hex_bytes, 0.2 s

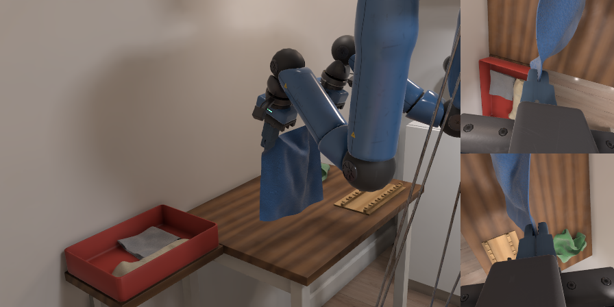R 208 421 1417, -34 92 18, -66 -38 65, 5. L 73 421 1281, -20 92 34, 66 38 -65, 2. Base. Camera 702, -2 33 94, 100 5 0

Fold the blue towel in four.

7DA803802800800800FFF7DB8017F8800800800F67800800800
